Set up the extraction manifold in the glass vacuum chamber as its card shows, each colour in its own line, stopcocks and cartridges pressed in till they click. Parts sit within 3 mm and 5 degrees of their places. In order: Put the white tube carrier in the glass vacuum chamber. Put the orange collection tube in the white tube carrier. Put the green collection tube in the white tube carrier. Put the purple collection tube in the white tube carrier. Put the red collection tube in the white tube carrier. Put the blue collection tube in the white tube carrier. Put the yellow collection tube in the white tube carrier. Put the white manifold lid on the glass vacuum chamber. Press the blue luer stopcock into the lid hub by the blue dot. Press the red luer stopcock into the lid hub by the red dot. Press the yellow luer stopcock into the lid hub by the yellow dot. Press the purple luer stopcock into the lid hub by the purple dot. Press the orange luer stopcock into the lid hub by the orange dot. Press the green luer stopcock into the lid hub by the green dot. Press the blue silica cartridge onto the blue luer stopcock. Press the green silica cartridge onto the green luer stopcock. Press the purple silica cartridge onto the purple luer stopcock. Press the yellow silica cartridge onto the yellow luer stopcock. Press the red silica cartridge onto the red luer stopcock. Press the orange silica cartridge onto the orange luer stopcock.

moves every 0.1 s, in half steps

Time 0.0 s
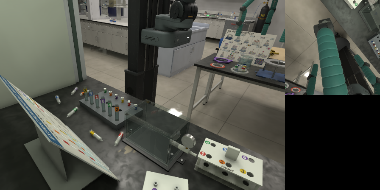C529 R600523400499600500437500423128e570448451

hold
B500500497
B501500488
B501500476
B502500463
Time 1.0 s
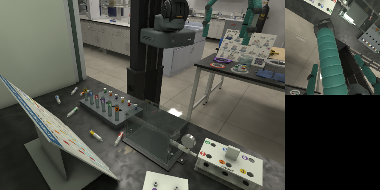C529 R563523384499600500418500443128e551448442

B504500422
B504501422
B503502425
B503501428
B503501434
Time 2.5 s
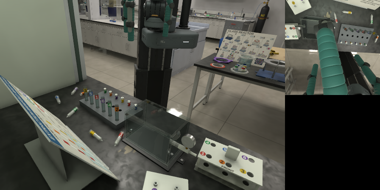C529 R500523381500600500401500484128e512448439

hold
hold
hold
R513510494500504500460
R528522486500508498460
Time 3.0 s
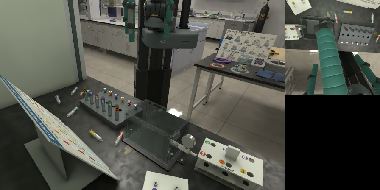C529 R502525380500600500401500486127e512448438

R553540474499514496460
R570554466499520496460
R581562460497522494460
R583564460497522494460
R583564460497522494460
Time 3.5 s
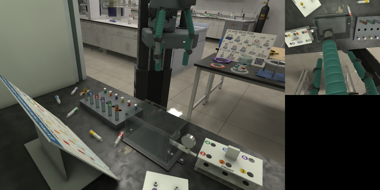C529 R519538372504600500400504503091e520452430

R585564457497524494460
R585564457497524492460
R585564457495524493460
R583564460495524495462
R583562458495522495500
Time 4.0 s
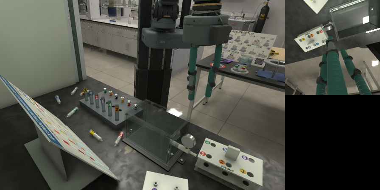C529 R542556361508600497403509525046e532461419

R585562457497522494500
R585564457497524492500
R583564456495524493500
R581564458495524495500
R577566461495522495500
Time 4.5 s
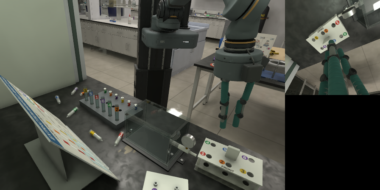C529 R567575349512599493413514546026e546477409

R570568464495520495500
R543558474497514496500
R516542486
R501522494496502499500
hold
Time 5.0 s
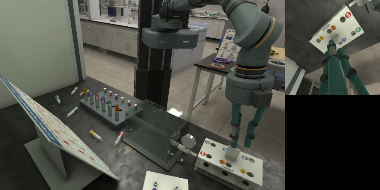C529 R574587345513599491417516553026e553489404

hold
hold
R502514500
R502526500
R504534499
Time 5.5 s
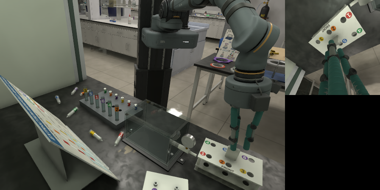C529 R575590345514599490417517553026e553490404

R504536497
R504534497
R504526497
hold
R500504500
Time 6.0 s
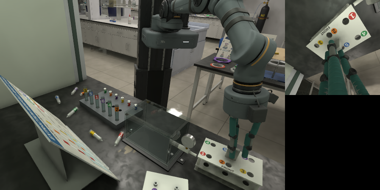C529 R576597345514599490417517553026e554496403

R500500500
R500500500500500500474
hold
hold
hold
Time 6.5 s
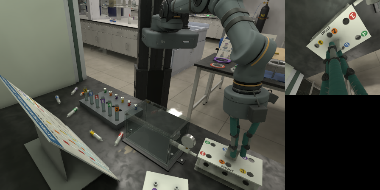C529 R576597345514599490417517553016e554496403

hold
hold
hold
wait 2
R500500500500500498500
hold
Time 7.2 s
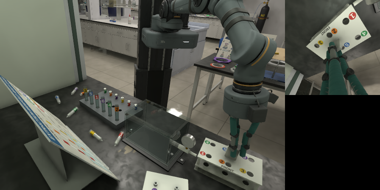C529 R576597345514599490417517553015e554496403

hold
R500486500500498500500
R500468500500494500500
R498448502500482500500
R499436506500468500500
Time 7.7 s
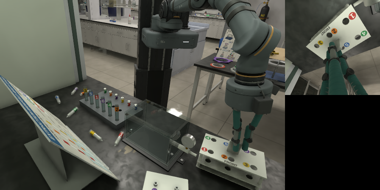C529 R576591345514599491414517548015e553492404

R499430508500462500500
R499432508502462500500
R499434508502464500500
R497438508500464500500
R493442509500462500500
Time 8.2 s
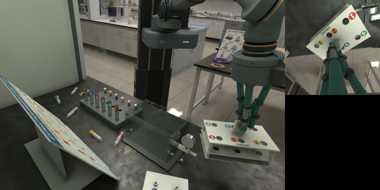C529 R575571347516599497402517512015e551485405

R492448511502462500500
R487456510500462500500
R483464510500462500500
R480468513500464500500
R478474515502464500500
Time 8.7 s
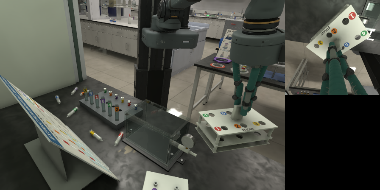C529 R571560350516599503404517477015e548484406

R476478516502462500500
R474482514500462500500
R472484514500464500500
R470486516500464500500
R470488516500462500500
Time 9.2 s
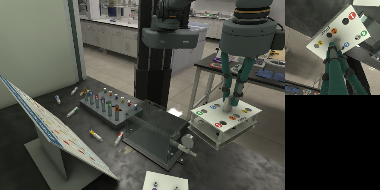C529 R564556353515599508416517448015e544483406

R468490517500462502500
R468494517500464502500
R466496519502464500500
R464496517502462500500
R464498515500462500500
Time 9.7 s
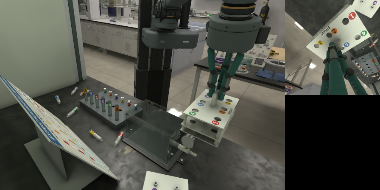C529 R555555358511598514439517422015e540481406

R466498517500464502500
R464498517500464502500
R466496517500462500500
R464496517500462500500
R464496517500464500500
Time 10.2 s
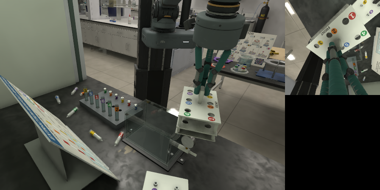C529 R546554362505599516470517406015e536476409

R464498515500464502500
R464498515500464502500
R466496515500462500500
R466496517502462500500
R464496517500464500500
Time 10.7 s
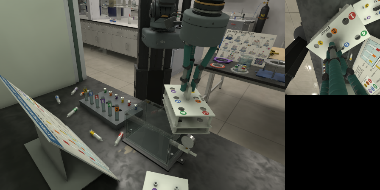C529 R535554367498598517508517402015e532471412

R464498515500464500500
R464496515500464502500
R466496515500462502500
R466496515500462500500
R464496515500464500500
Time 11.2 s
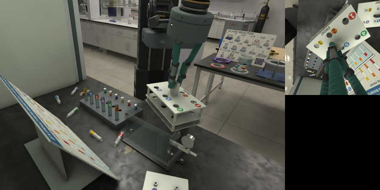C529 R525553370492599515542517411015e527466416

R464496515500464500500
R466496515502464500500
R466498515502464500500
R469506513500464502500
R475514512500466502500
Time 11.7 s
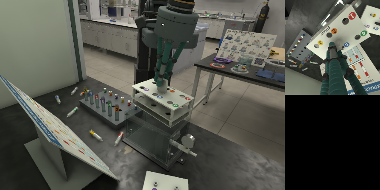C529 R516554374487598512569518430015e523462421

R487524508500474500500
R494530503500486500500
R500520500
hold
R500498500
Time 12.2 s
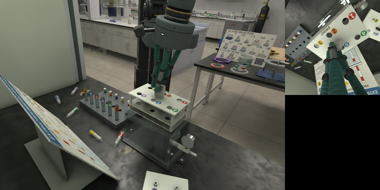C529 R515559375486598511576518437015e522462421

hold
R500500500500500498500
R500506502497500496500
R499512506497500496500
R499518506497500496500
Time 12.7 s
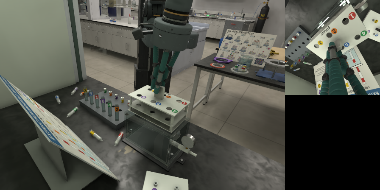C529 R515561376488599510576515437015e521462421

R500524502
R502542500
R502558500e495530482
R500566500
R498568500
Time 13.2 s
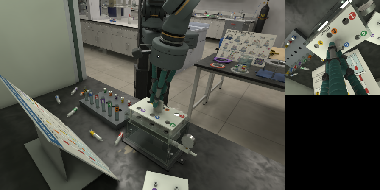C529 R515575375488599510576515437015e520468418

R500568500
R502566500
R502554500
R500542500
R500528500
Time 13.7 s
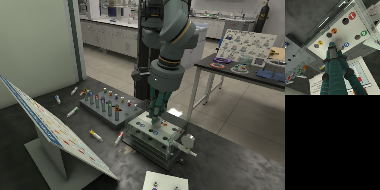C529 R515590375488599509576515437015e520477412

R500516500
R500506500
hold
hold
R498500502
R499500504
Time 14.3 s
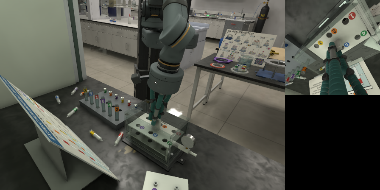C529 R515592376489599509576515437015e520478411

hold
R500500502500500500511
hold
hold
hold
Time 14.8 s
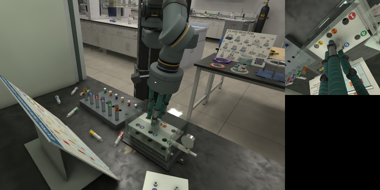C529 R515592376489599509576515437026e520478412

hold
hold
R502486498
R503472495
R505456495500504500500
R504450497498508500503
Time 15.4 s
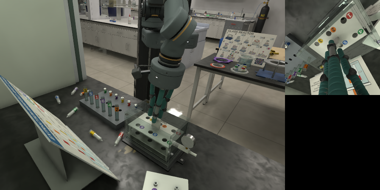C529 R516588375489599509576515437026e521475413

R493454505498520500500
R478464517498530500500
R465476525496536499500
R460484528496536499500
R456488531496536499500
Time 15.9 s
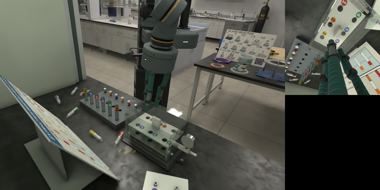C529 R509578380491599508556511418029e515466419

R456488531496536499500
R458486530498536498500
R458486530498536500500
R456488533498538500500
R456488531496538499500
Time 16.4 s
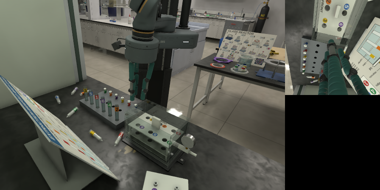C529 R499574387494600507528508404029e506460427

R456488531496536499500
R456488531496534501500
R458486530496536501500
R458488530496536499500
R460492530498536498500
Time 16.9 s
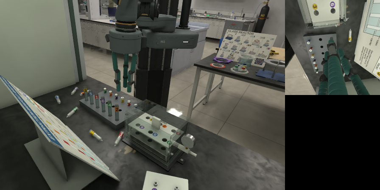C529 R486571396497600503491503400029e497455435

R462500528498536498500
R469516521498536498500
R476534514496536499500
R487558508496536499500
R494572503498534498500
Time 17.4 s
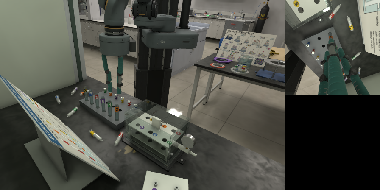C529 R479578401500600500458500409029e491457436

R498562500500522500500
R500542498498510500500
R502520500
hold
R500500500
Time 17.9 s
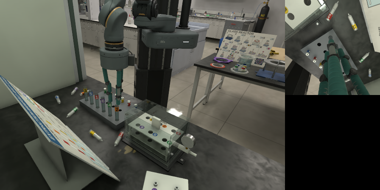C529 R478588401500600500448500415029e489463431

hold
hold
hold
R502508502
R503516504
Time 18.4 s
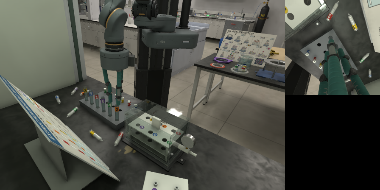C529 R479588401500600500448500414029e488463430

R502524502
R502528502
R500526500
R500520500
hold
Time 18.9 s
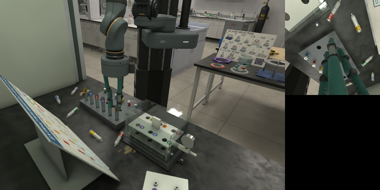C529 R479595402500600500448500414029e487468427

R500502500
R500500500
R500500500500500500483
hold
R500500500
hold
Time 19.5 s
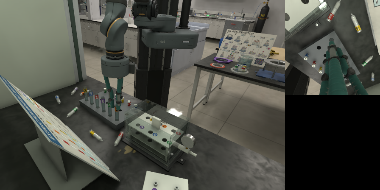C529 R479595402500600500448500414019e487468427

hold
hold
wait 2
R500486500
R500472500
R500458500
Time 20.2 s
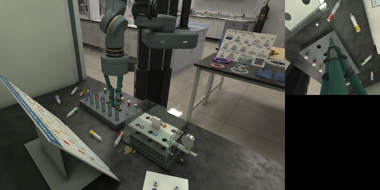C529 R479592402500600499448500414014e488466428

R500446502
R500428500
R502410500
R504400497e518452556
R511400494502498500500e520460552
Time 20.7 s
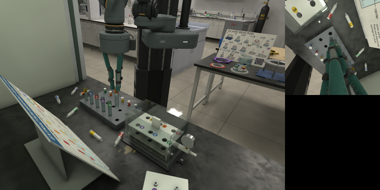C529 R479571402500600499448499414014e492454440

R530410486502492500500
R553426472502484500500
R575454461502480500500
R586478455502476500500
R592494452502474500500
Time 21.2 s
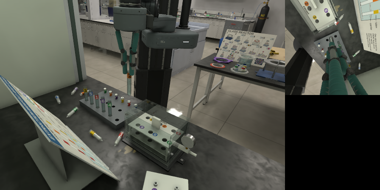C529 R492555395500600500459500409014e502449443

R592500450500474500500
R594502450500476500500
R592506454500476500500
R577528461498480498500
R556552470498484498500
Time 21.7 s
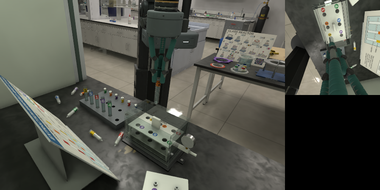C529 R518557382499600501483500402014e516453433

R530568484
R509570495
R498558500
R496540501
R498520500
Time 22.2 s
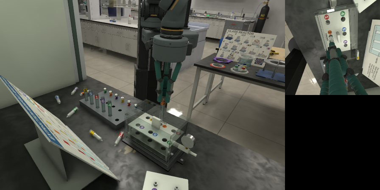C529 R522573380500600500486500401014e519460424

hold
R500500500500498500500
hold
hold
R500508502499502504500
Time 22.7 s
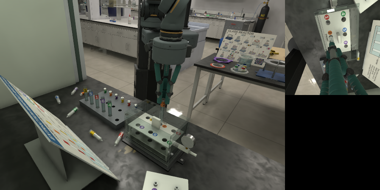C529 R522574380500600500487500401014e519461424

R501516504499502506500
R503528504
R502542500
R500556498
R500560498
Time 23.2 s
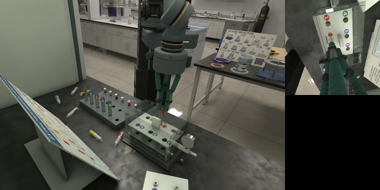C529 R522583380497600500486500401014e520465420

R500548498
R500532500
R500514500
R500504500
hold
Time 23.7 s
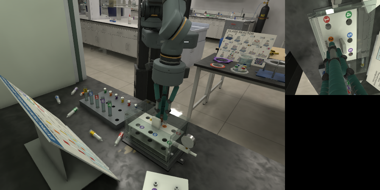C529 R522591380497600500486499401014e521470416

hold
R500502500500500500504
hold
hold
hold
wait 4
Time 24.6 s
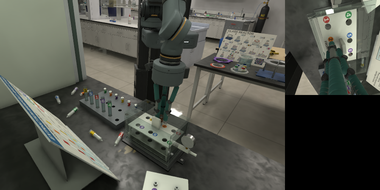C529 R522591380497600500486500401018e521470416

hold
hold
R500486500
R500470500
R500454500
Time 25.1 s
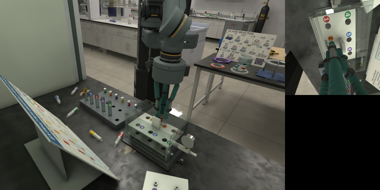C529 R522588380497600500486500401019e521468418

R496448503500500500509
R474452516500504500500
R448460530500508500500
R425478541500512500500
R412494549500514498500
